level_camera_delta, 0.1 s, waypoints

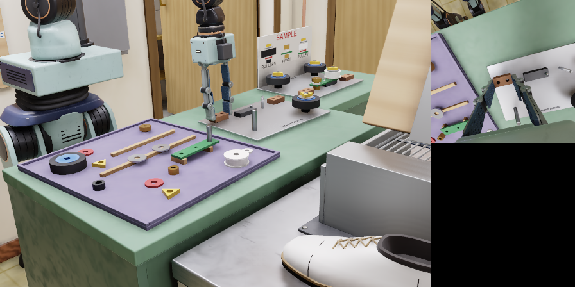R -6 375 1212, 5 100 -5, 73 0 68, 46. Base. Camera 417, -1 36 93, 100 4 0

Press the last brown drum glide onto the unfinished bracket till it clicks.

R500501500500501500489 B500500500
